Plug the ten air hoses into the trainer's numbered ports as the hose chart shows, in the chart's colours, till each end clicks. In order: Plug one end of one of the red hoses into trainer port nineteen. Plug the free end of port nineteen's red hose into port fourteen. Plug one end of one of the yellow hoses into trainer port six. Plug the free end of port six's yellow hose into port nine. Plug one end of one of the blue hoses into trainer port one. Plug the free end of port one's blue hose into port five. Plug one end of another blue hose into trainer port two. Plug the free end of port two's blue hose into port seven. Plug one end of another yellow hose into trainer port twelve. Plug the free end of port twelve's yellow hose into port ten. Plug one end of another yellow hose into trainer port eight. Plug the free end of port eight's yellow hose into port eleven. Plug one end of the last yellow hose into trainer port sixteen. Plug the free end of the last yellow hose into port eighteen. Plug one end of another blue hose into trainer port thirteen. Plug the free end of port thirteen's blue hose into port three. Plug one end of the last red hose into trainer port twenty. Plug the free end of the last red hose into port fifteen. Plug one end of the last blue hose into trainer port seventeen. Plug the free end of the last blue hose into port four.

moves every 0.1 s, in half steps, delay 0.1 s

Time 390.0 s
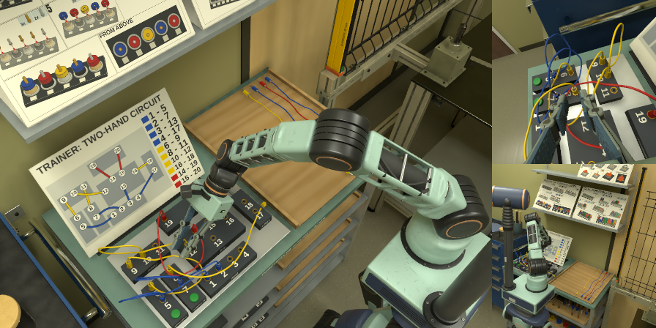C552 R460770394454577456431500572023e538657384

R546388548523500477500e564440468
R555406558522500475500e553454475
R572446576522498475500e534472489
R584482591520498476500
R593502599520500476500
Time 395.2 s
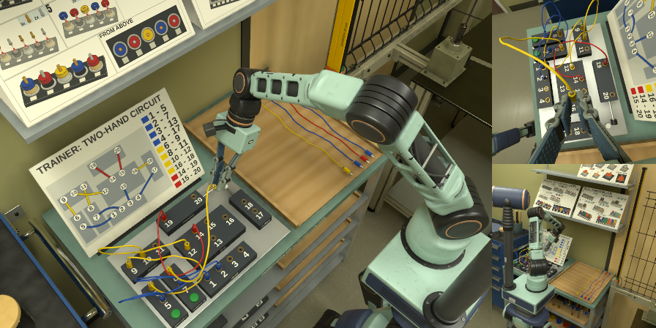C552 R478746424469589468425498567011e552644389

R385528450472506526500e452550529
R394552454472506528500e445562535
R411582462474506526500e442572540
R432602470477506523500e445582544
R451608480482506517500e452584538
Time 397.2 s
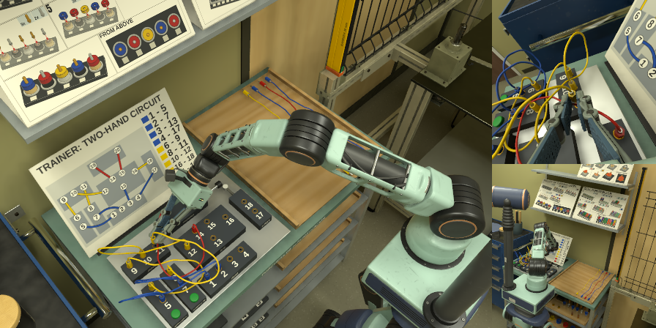C552 R441782407444562446434506575011e528678403

hold
R500504500
R500508500
R500512500
R500512500
R500510500
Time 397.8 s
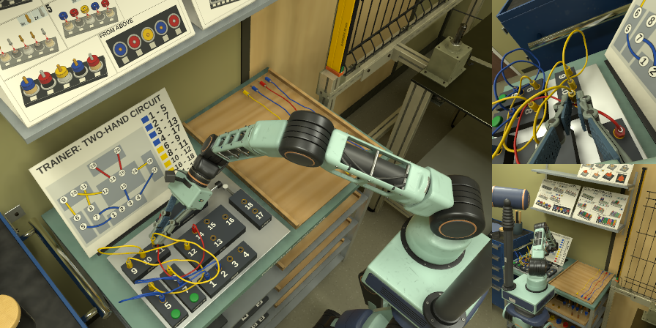C552 R441783407444562446434506575011e527679403

R500510500
R500510500
R500512500
R501514498
R501516498
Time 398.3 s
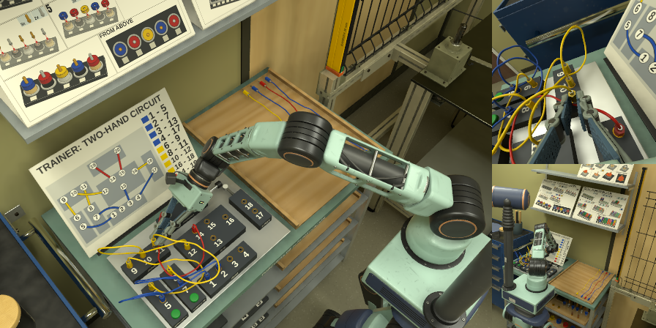C552 R441786407443562446434505575011e527681404

R501518498
R501520498
R501522498
R501526498
R501528498
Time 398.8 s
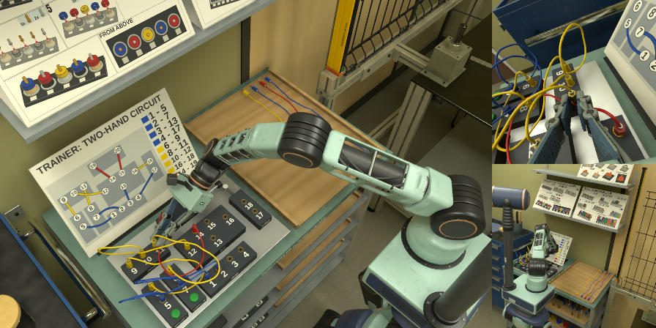C552 R441787407443561445434505575011e526682405

R501528498
R499502498501500498500
hold
hold
hold
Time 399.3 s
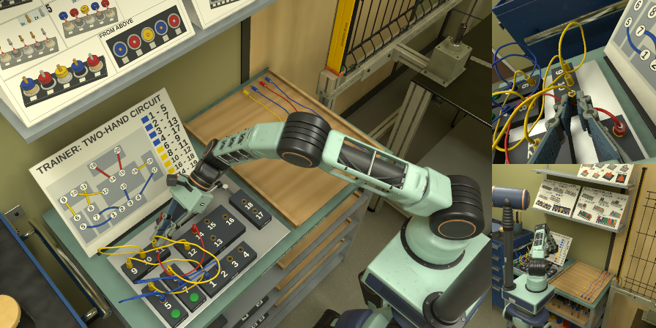C552 R441787407443562446434505575011e527682405

hold
hold
R501504498499500498512
hold
hold
R498504501499500498500
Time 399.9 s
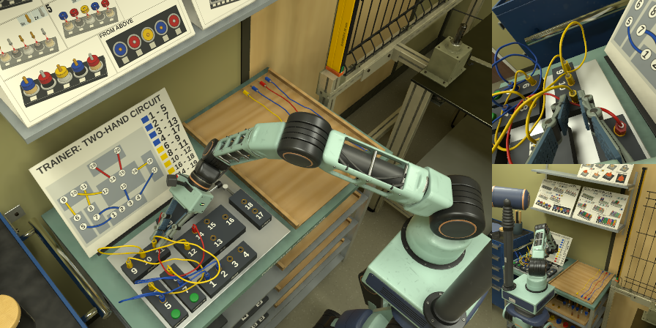C552 R441787407443562446434505575023e527681404

hold
hold
hold
R499502498503498497500
R498500499509496495500
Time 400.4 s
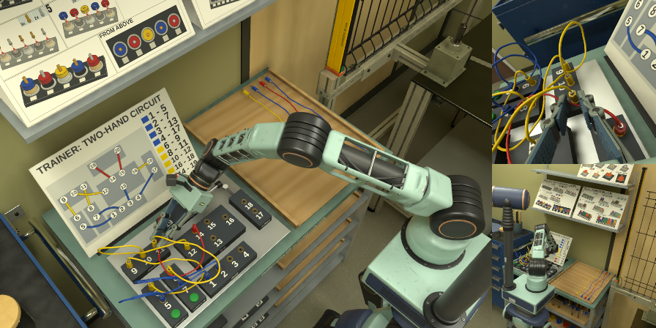C552 R441787407444562446434506575023e527682405

R497498497513494494500
R498496499514494496500
R498494499512494497500
R498494501510496497500
hold
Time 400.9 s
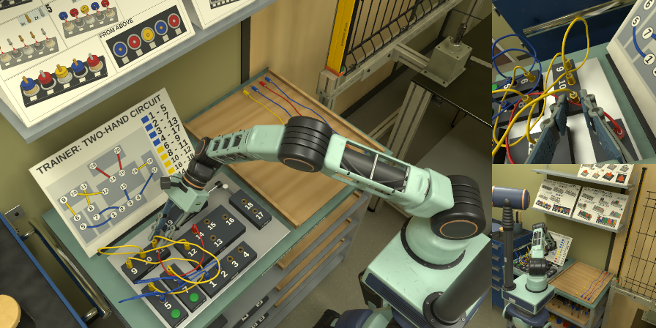C552 R440786407449570450430500572024e527679400

hold
hold
R500500500500500500476
hold
hold
hold
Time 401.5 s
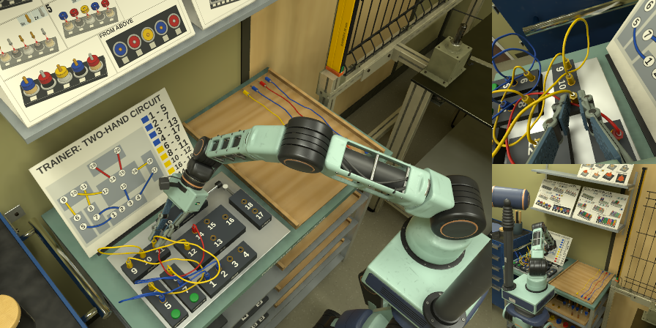C552 R440786407449571451430499572017e527679399

hold
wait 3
R500504500
R500508500
R500512500
R500518500
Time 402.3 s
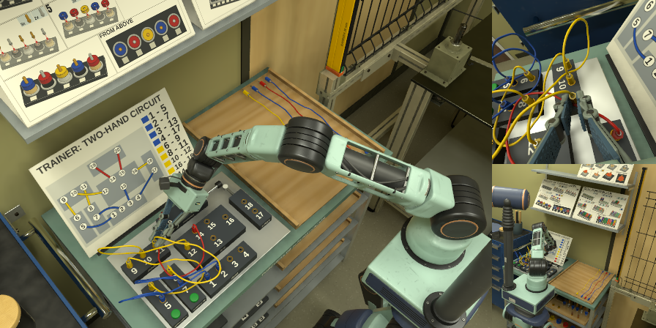C552 R440786407449571451430499572011e527679399

R500522500
R500522500501500498500
R499528498
R499532498
R500536500
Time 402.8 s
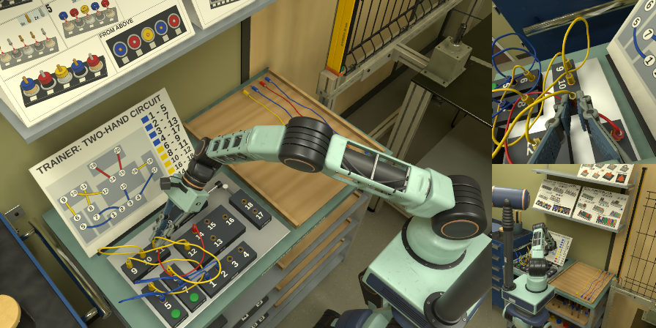C552 R440787407449570450430500571011e526680400

R496504501500500500500
R498504501503500497500
hold
hold
hold
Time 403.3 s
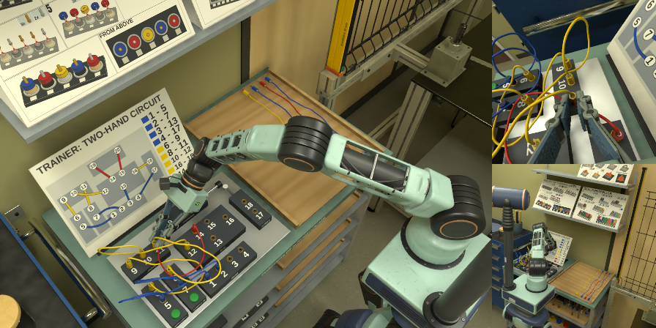C552 R440787407449570450430499571011e527680400

hold
R500500500500500500500
hold
hold
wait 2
R500500500500500500512
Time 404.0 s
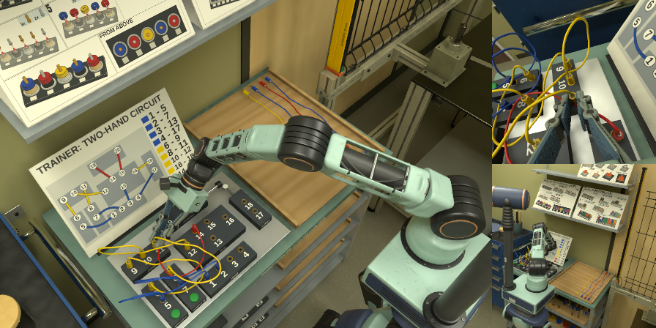C552 R440787407449570450430499571011e527679400

hold
hold
hold
hold
hold
R506482507503500497500
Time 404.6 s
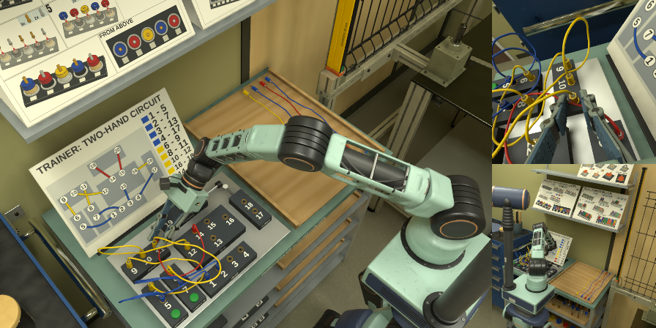C552 R440787407449570450430499571024e527679400

R517458516505498497500
R531428529510494499500
R539410539516488500500
R540394541524482498500e541428475
R539386539528480497500e543430468
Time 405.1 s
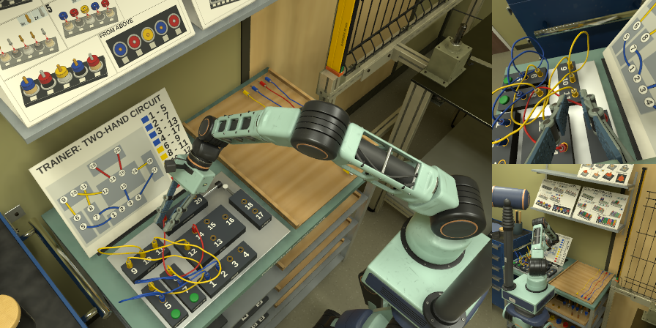C552 R447770414452575455426493567024e532668399

R543392544531478498500e544436472
R555408558533474499500
R570454577532476498500
R581492592532478498500
R586514599531478498500
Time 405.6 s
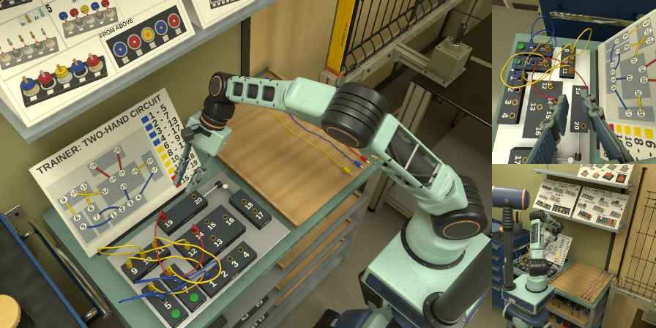C552 R462748429461587470414477546024e544651393

R589516600528478497500e517486516
R588516599528478497500e514490515
R586516597531478498500e517488518
R586516599531480498500e518486522
R586516599531480498500e519488524
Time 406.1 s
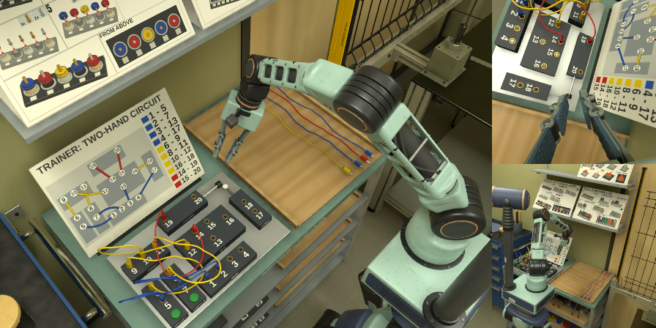C552 R486753456466593488407469519024e550647398

R586516599531480498500e520490528
R588516599529480499500e521492532
R586514599529480499500
R586516599531480498500
R586516597531480498500
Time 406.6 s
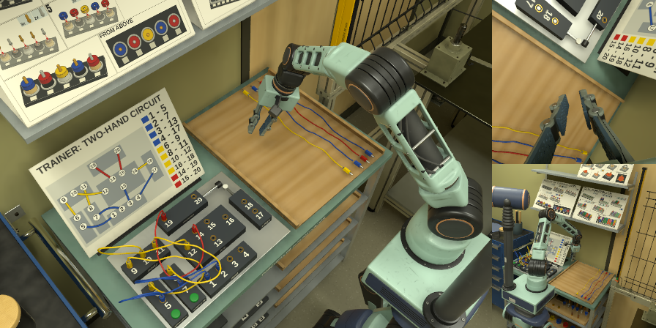C552 R510757483467594507406468493024e556644407

R585516600531480498500
R568522606532480498500e517510556
R543530608532478498500e508524562
R500542610533478499500e496542569
R465552609533478499500
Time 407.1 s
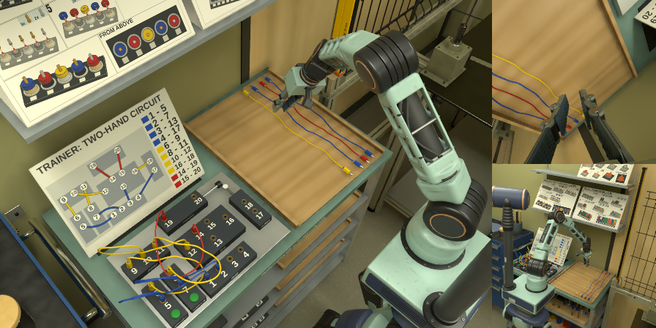C552 R526762508466590525409474468024e561646422

R443556604531480500500
R437554604531480500500
R437554604531480500500
R434554602531480500500e494588570
R440550595530480502500e496590563
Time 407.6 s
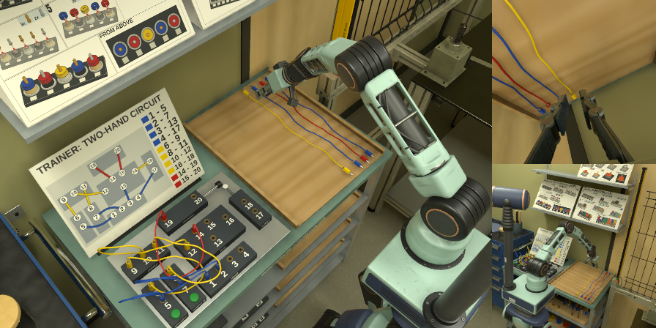C552 R513778540460581543418489444024e558664442

R446544585526482503500e500588556
R459532565519488503500e505570540
R470520543515492502500e503550526
R478508520e501526512
Re501508504
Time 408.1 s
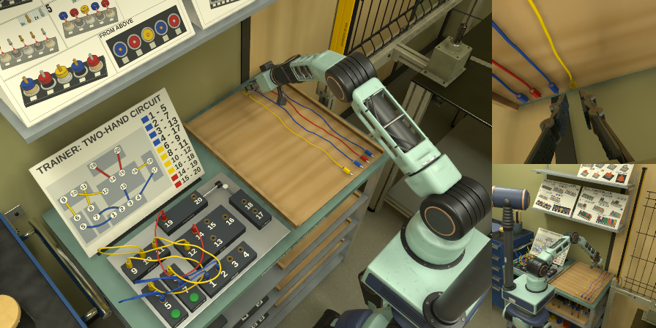C552 R503788558454572552426500433024e557685454

hold
R498498501
R498502501
R498518499
R499534498501498498500
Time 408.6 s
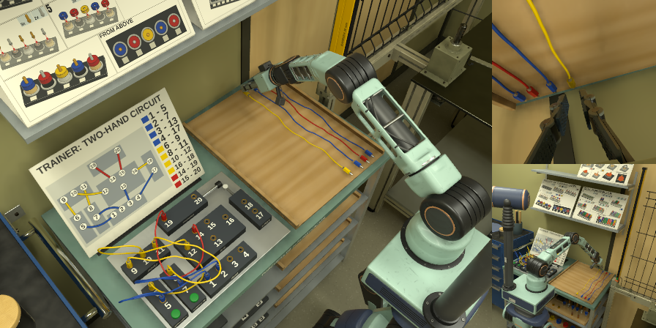C552 R502788558453571552426500433024e557686455

R499538498
R499532498
R499516498
R500506500
hold
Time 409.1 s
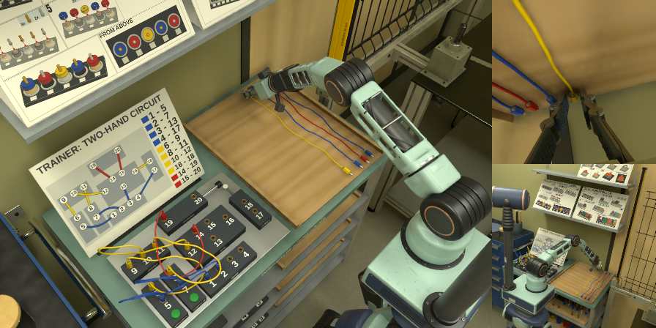C552 R502795558453572552426501432024e558691457

R500502500500500500476
hold
hold
R501502502
hold
hold
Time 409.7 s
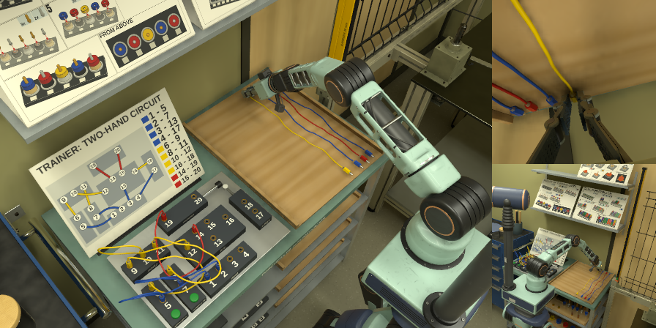C552 R501795558453571552426501432013e558691457

hold
hold
R503478497498502501500
R506450490
R508418477490506501500
R511400462479514499500e472424441
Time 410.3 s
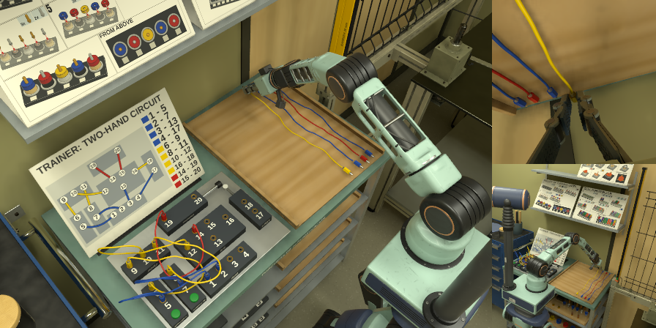C552 R503788556454572552425500433013e558686456

R515396446467522501500e460430426
R515404434461528500500
R513420426456530497500
R509432417454532498500
R501456402454532500500
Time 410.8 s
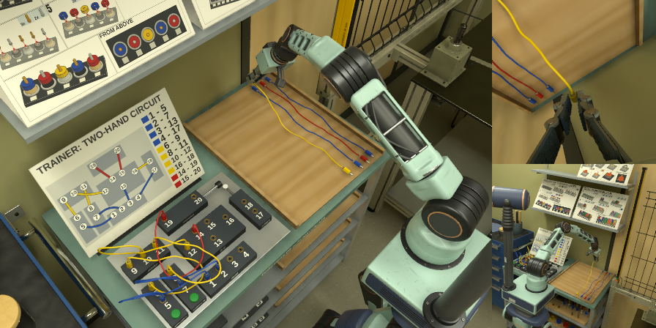C552 R506765542461584538414482452013e551668439

R498474391457530501500
R493486382454530500500e486476454
R491490380454530500500e487480460
R486492379454530500500e493482465
R487488381454530500500e498482469
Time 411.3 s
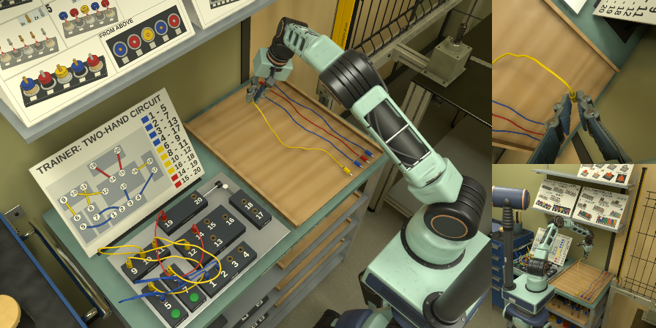C552 R504757510468594509406468492013e548660426

R485490382452530500500e501482473
R483492380454530500500e502482475
R479496381454530500500e502486477
R477500382455530502500e503488479
R472504381455530502500e501488479
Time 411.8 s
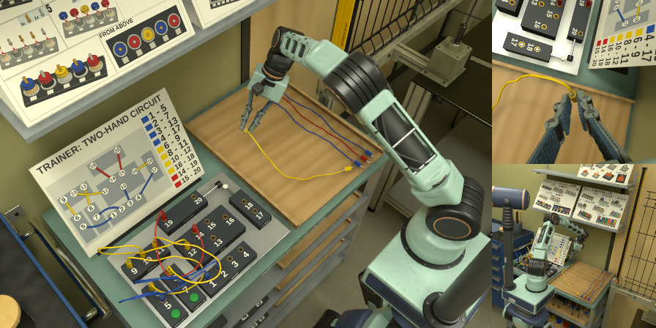C552 R500755479465592481409472532013e548654417

R471504382455530502500e501490481
R469504382455530502500e502492483
R469508384455530502500e500492484
R472530387459526501500e491502488
R473556398467522501500e480518495
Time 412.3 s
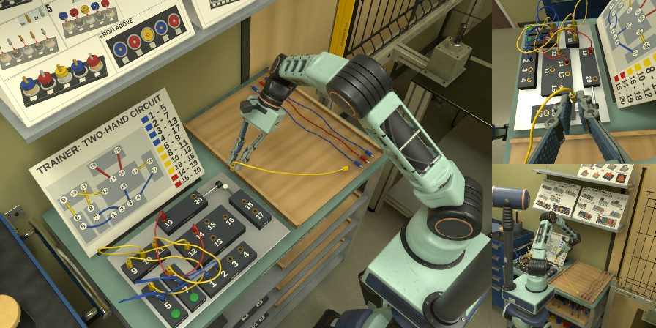C552 R492757450455579459422488562013e549651411

R480580425477514500500e470534504
R489588451490506501500e465544509
R495576474
R498552486500502500500
R498524494
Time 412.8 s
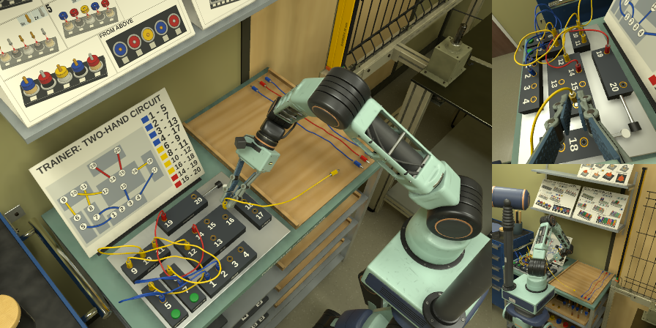C552 R488777431450571450429500571013e541660412

R499508498
hold
hold
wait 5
R502500499
R501504498499498502500
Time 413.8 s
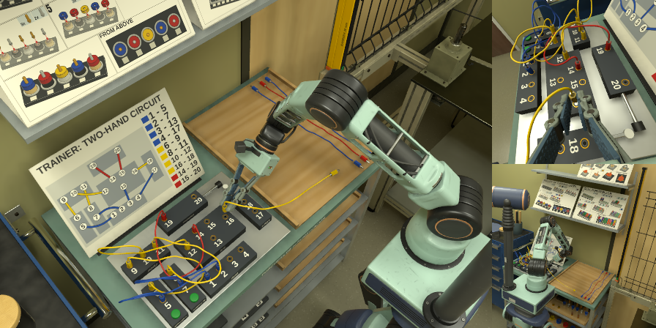C552 R487779431450571451430500571013e540661413

R501510498497498505500
R499512498
R500510500
R500510500
R500512500
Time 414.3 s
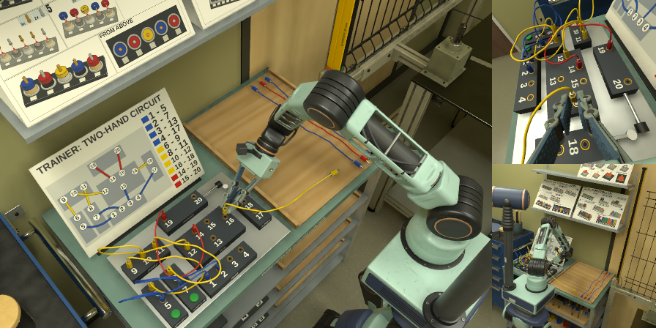C552 R488781430449570450429499571013e540663414

R500512500
R500510500
R500510500
R500510500
R500512500
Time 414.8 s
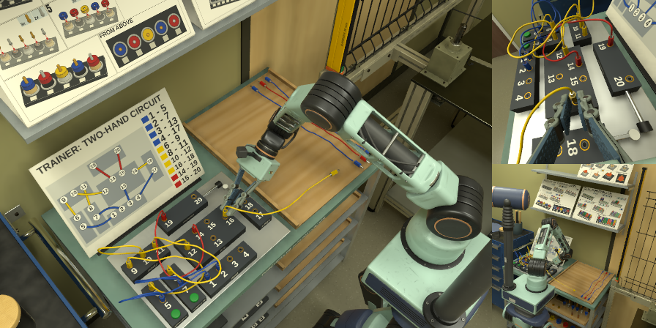C552 R488784430449569450429499571013e539665415

R500514500
R500516500
R500516500
R500518500
R498522501
